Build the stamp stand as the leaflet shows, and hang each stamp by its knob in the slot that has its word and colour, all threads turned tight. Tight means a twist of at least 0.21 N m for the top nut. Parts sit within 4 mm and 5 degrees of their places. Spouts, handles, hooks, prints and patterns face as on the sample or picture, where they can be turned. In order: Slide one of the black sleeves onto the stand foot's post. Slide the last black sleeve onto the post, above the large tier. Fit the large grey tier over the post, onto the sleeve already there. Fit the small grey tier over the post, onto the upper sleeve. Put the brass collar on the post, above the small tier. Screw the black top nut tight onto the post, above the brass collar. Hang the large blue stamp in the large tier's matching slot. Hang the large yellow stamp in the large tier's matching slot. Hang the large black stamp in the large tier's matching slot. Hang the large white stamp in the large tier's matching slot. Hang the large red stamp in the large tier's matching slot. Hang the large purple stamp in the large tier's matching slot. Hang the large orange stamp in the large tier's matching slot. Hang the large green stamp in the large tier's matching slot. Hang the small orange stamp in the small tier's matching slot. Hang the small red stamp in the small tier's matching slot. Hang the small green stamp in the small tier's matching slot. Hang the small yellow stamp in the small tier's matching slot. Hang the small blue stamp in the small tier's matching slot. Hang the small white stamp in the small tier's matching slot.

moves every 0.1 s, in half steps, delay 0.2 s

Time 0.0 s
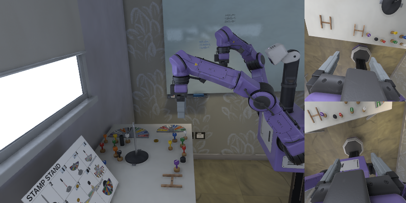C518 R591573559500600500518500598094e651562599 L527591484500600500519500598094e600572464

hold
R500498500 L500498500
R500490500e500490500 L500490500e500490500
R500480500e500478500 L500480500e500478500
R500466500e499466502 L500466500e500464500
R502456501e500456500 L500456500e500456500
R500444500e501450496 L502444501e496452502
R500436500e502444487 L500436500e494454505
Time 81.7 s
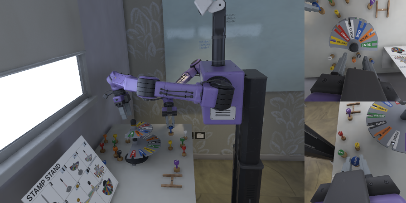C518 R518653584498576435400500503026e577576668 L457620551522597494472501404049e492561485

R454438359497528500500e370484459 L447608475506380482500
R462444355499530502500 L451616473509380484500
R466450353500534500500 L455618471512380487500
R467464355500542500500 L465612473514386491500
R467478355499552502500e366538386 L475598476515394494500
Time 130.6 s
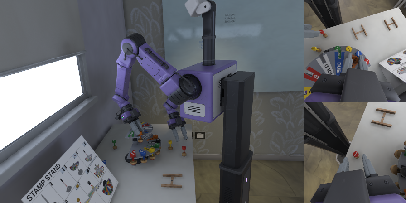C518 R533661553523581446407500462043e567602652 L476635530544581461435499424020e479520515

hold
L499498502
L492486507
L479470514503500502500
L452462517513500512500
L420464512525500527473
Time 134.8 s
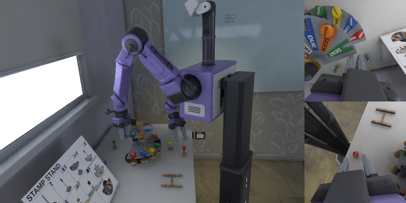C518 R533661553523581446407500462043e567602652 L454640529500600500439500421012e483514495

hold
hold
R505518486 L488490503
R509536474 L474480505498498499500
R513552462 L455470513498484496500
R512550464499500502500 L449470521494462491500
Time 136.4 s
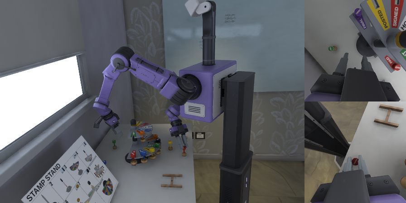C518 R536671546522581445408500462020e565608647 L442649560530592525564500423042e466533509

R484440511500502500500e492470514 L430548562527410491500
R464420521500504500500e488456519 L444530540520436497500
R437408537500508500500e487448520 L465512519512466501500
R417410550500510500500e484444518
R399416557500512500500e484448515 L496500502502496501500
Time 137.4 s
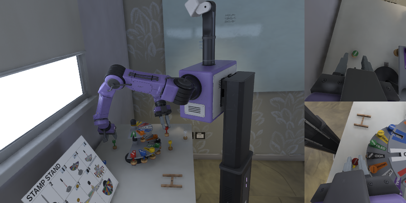C518 R510642561516581443404500473020e560592652 L427661576508581558599500487042e458552504

R422454536500512500500
R443470522
R470488510500504500500
hold
hold
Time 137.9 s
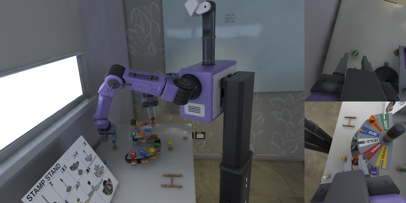C518 R492632570511581442402500481020e555585650 L427661576508581558599500487042e458552504

hold
hold
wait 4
R484502488 L503518512
R468506476 L506536525
R457512465 L509552534
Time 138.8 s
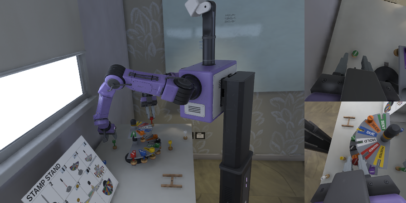C518 R490631570511581442402500482020e554585649 L427662577508581558599500487042e457552504

R457516465e466512459 L506552535
R471516475 L503536522
R485512486 L503516512500500500460
L502502504499500502460
L502498501500500500478
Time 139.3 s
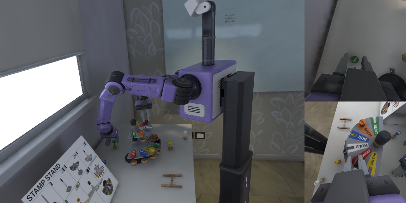C518 R483634564511581442402500482020e547586642 L428671583508581558599500486022e456560510

R502502501
R500502500500500500519
L500500500
hold
hold
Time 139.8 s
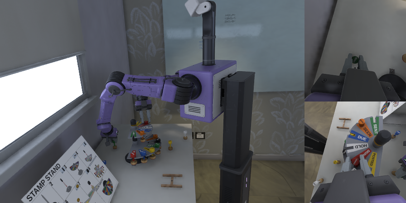C518 R483635564511581442402500482039e547587642 L428671583508581558599500486021e456560510

L500496500
L500484500
R500498503 L501466496499502502500
R499484512 L510434480499510502500
R500470523 L522408461500522500500e517418470
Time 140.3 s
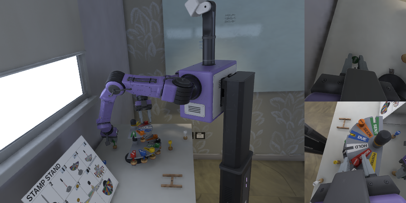C518 R483635564511581442402500482039e547587642 L428669583508581558599500486021e456560510

R514462538499502502500 L537392435500538500500
R535470547499504502500 L545392414500550497500
R569504548497508500500e570508566 L550396397498560499500
R599542542496510499504e592530570 L553400390498566499500
R611586522497510498500e596552558 L553404384498572499500
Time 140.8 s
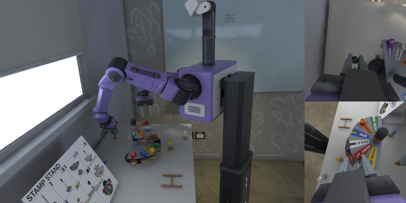C518 R486629571509581442401499483039e551584646 L434649571520581555594501465021e460543502

R609610505e585556540 L551406380498576499500
R598626489503502500500e567562518 L549408376498584499500
R585624484504498501500e554558508 L546412369497590498500
R564600488e539544502 L550426365497600498500
R545572497e527530501 L557444362497610498500
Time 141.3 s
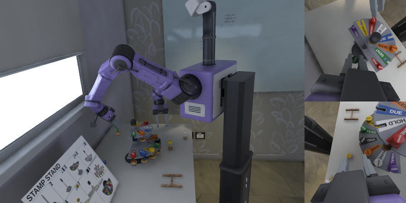C518 R508650574506580440401499489043e569593657 L445628546545581536561501421021e469530487

R524536501e517516500 L571478370497616498500
R510516503 L578510384497616498500
L580542418497602498500
L571558453500584497500
L551556489498556499500
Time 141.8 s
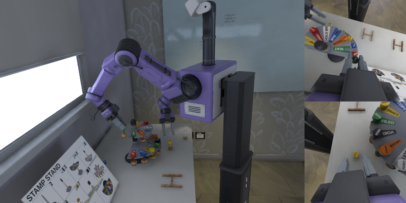C518 R516662573507581441401499488043e575600658 L459622519557581491485500401021e475524480

L532542511500530500500
L514524515
hold
L502502501
hold
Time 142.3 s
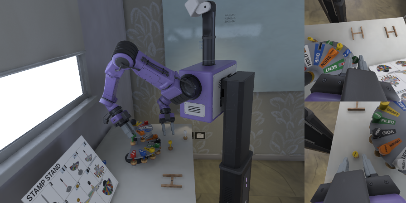C518 R516662573507581441401499488043e575600658 L468631517552581472454499411021e472526484

L501500498500502500500
hold
hold
hold
L500498500
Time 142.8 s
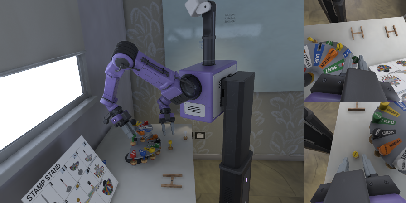C518 R516662573507581441401499488043e575600658 L468631517552581472453500412021e472526483

hold
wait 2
R502518487 L501502521
R503534472501500498500 L501506541
R506548462 L499512557
R505546464 L498514556
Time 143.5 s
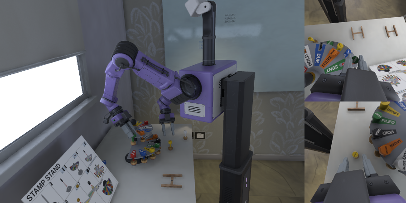C518 R516663572507581442401499488043e575600658 L468631518552581472453499412021e472526484

R504534475 L497514540
R502516487500500500460 L499512522
R500504497500500500460 L501508506
R500500500500500500466
hold
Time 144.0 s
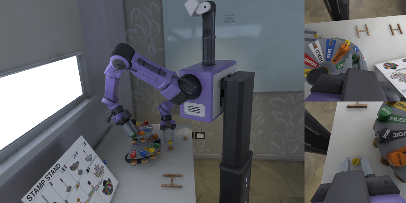C518 R517670566508581442401500487022e572604654 L468634527552581472453499412021e469529492

L500500500500500500518
hold
hold
hold
R500498500
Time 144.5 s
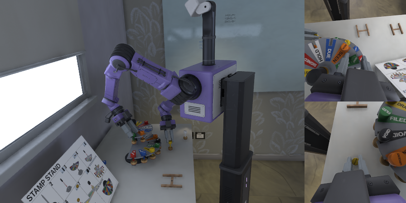C518 R517670566508581442401500487020e572604654 L468634527552581472453500412039e468529492

R500484500e503498502
R499466502500506500500e506490509 L499498502
R489434502500528500500e516474522 L491486506
R478408506500554500500e525456534 L480472510
R458392516500584500500e531446539 L455468513500508503500
R440394532500604500500e531446536 L430480512504520505500
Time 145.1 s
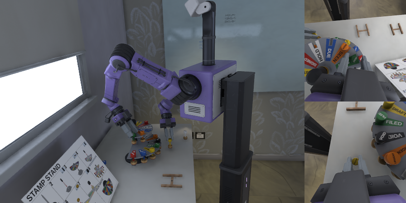C518 R516666566505581442400500492020e573603655 L467634528552581472453500412039e468529492

R417404550500616500500e518452526 L400516507505546506500
R398416565499618502500e500464513 L380556499507570508504
R380428569497620500500e471476495 L374596490502596504500
R370440565497618500500e440480480 L380620482497610498500
R372448546500614500500e407484457 L389624481492604497500
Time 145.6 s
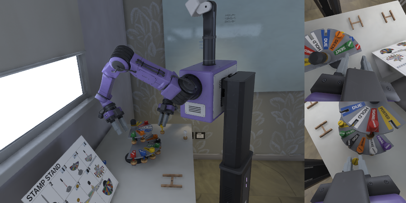C518 R502644574464581455421499562020e577592662 L451633530542583464435500424043e466533498

R384456527502606501500e390482439 L396616484492588497500e469606541
R415468506502584501500e403486439 L415588493496556499500e479588524
R448478496502560501500e429488451 L438560498499530502500e486566515
R478490493500532500500 L466528502500510503500e496532509
L488510503e498514503
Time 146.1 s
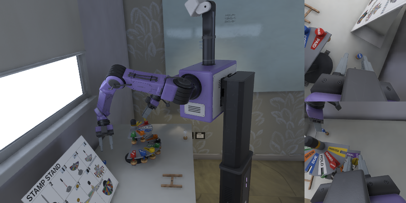C518 R477632584442581495491500600020e560588653 L427657527511581442401501483043e458555510

hold
R503500500
hold
hold
hold
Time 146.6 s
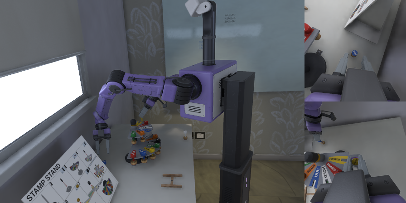C518 R474631583441581503505500600020e555587649 L423661527507581441401500487043e457559511

hold
hold
hold
R493504482 L503518490
R485508464 L505538476
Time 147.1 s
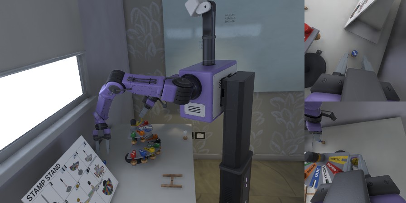C518 R474631583441581503505500600020e555587649 L423661527507581442401500487043e457559511

R480512447 L508552466
R483514447e464510458 L505550464
R489514462 L504534475
R495512481 L503516490500500500460
R500508497 L503502500500500500460
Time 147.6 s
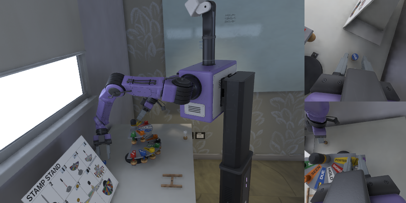C518 R471633575442581503505500600020e549587644 L424668522508581441401500487043e456563510

R502504501 L502500501500500500475
hold
R501500498500500500519
L500500500
R500500500
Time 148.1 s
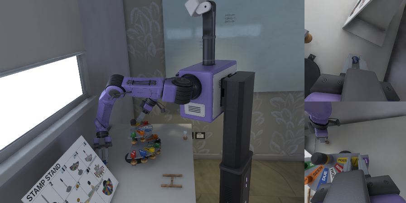C518 R470635573441581503505500600020e548589642 L424670521508581442401500487020e456564509

hold
L500496500
L500482500
R503498500 L504460498
R510488500 L524428488
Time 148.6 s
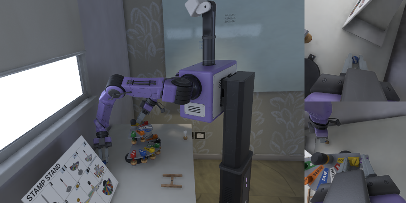C518 R470635573441581503505500600039e548589642 L424670521508581442401500487020e456564509

R522474501500498500500 L548402476500498500500
R537458511500488500500 L581392463500496500500
R554450521500474500500e546484552 L604392456500492500500e534398418
R576464542500450500500e590496583 L621398456498486499500e543406420
R594488559500430500503e632510598 L629402465497482498500e549414429
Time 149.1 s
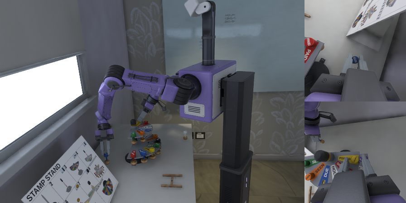C518 R473631573441581502503500600039e549587644 L431655518507581442401499487020e458549501

R610522566500416500500e663516596 L637408478497476498500
R620546561500414500500e670518577 L642412495497474498500
R625566550501418498500e661518552 L645422514498476499500
R626576543501420498500e649512532 L645438530498482499500
R623582540501420498500e632508518 L643466550498496499500
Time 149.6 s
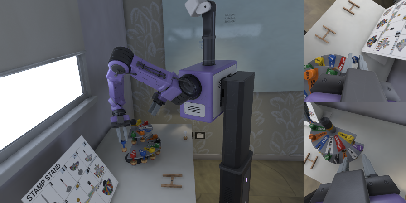C518 R493630585447581474456500590042e576588662 L458635511514582444403499474020e469530486

R623584543500418497500e617502508 L636492568498510496500
R625584547498414499500e600500501 L615514590500524497500
R625582550498410499500e578500496 L592526600500532497500
R621576552497408500500e555502494 L561526592501530498500
R613568550497412500500e536502495 L535520569501522498500
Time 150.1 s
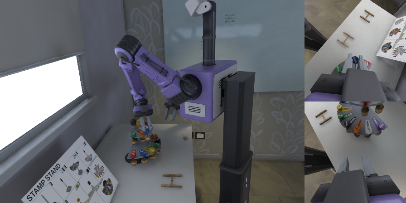C518 R520647594472582450412500548042e605590667 L488627522514581443403499474020e475521497

R588552539498430499500e521506496 L513510540
R561536526498452499500e510504497 L502504517501504498500
R532520511
R512510507501490498500
hold
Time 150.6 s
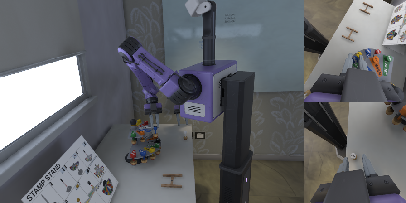C518 R542660603504581441400499492042e614590666 L496631536506581441401499489020e475524515

hold
hold
hold
R501500498
hold
hold
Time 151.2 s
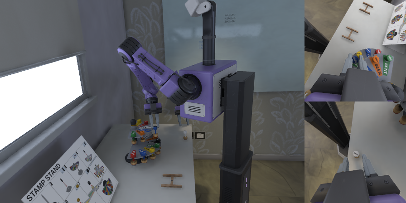C518 R544661604507581442401500488042e614590666 L496631536506581441401500489020e475524515

hold
R500516487 L481504508
R501534473 L464508515
R502548461 L447512523
R502548464 L447514523
R502532474 L462514517
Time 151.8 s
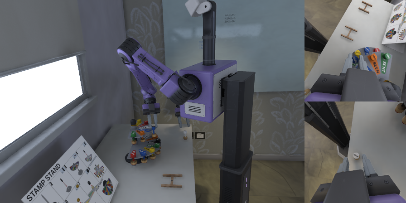C518 R544666600507581442401500488042e611593665 L491632538507581441401500489020e473526516

R502516487500500500460 L481512508
R500504497500500500460 L496508502
R502500501500500500469
hold
L500500500500500500519
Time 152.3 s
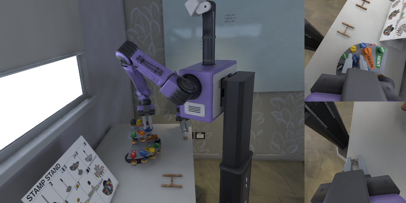C518 R544670597507581442401500488020e610595665 L486634540506581441401500489020e472528517

hold
hold
hold
R500496500
R498482499
R495462496 L500498503
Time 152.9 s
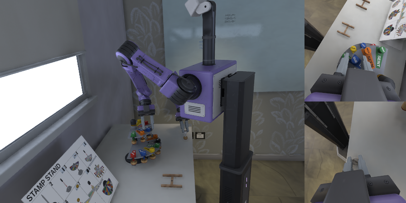C518 R544670597507581442401500488020e610595665 L486635540506581441401500489039e472528517

R479436479e484490505 L500486510
R455418456e455494506 L495468519
R428412430e413502502 L481434528503498500500
R408416413e379504494 L461404531503494500540
R397424401e358504482 L431390525500492500540
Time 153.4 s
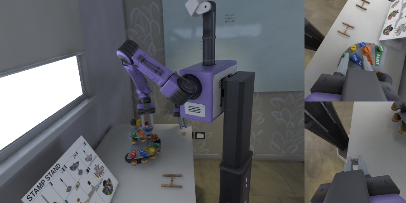C518 R540659593507581442401500488020e607593666 L486631543506581441401500489039e473527517

R391430395499498502500e350500469 L405392516497490500540
R390434394e350492456 L390402509496490499500
R390434397e355484443 L388414508498488499500
R393434399e367478434 L408434505500488500500
R401436405e384474432 L436454502500488500500
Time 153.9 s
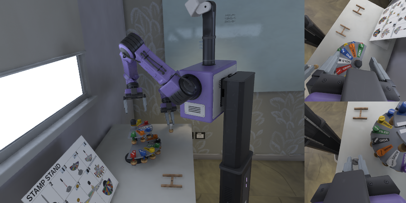C518 R515642569508581442401500486020e571592659 L467607548511581442402500482094e478519509

R422448424499500502500e410476440 L467476500
R447464447e441484455
R472482474
hold
R497498500
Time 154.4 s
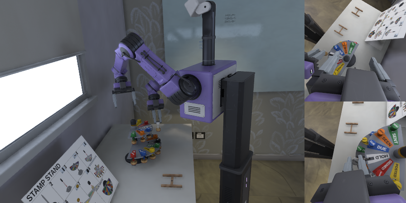C518 R499632554508581442401500486020e553588648 L458601548514581443403500476094e478519509

R499500502
hold
hold
hold
hold
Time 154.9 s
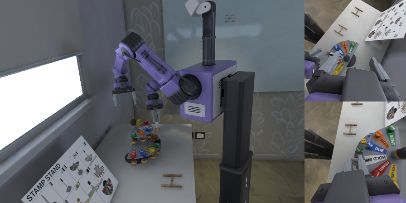C518 R498631554508581442401499486020e552588647 L458601548514581443403500477094e478519509

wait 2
R480502500
R460506497
R445510493
R446514492
R462516494500500500500
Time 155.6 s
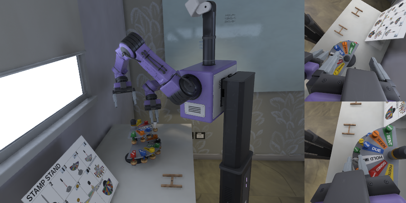C518 R494632554508581441401500486020e551588645 L458601548514581443403500477094e478519509

R480512497
R494508501
R500504500500500500519
hold
hold
